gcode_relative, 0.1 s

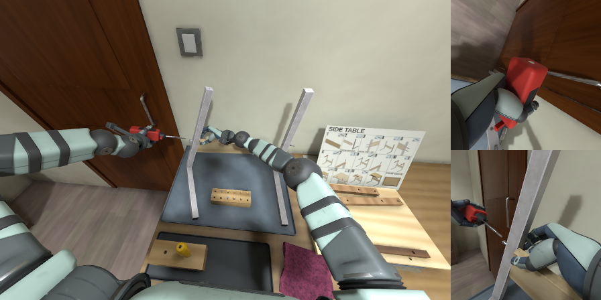R 626 174 215, -20 82 -54, 83 43 35, 29, tips 12 17 105, 17 60 106, 4 56 105, -11 57 102. L 605 378 272, 99 -11 0, -4 -37 93, 11, tips 17 -25 101, 18 -51 104, 3 -46 101, -10 -54 101. Base. Head 6 48. Camera 134 11 701, 67 6 -74, 10 -100 0

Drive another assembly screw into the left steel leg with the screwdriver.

T1 G91 G1 X0.0 Y0.0 Z0.0 A0.0 B0.0 C0.0 S13.8
T1 M100 (index) 0.0 -1.2 -1.1
T2 G91 G1 X-3.7 Y-1.7 Z-0.9 A0.2 B-0.2 C0.8 S0.0
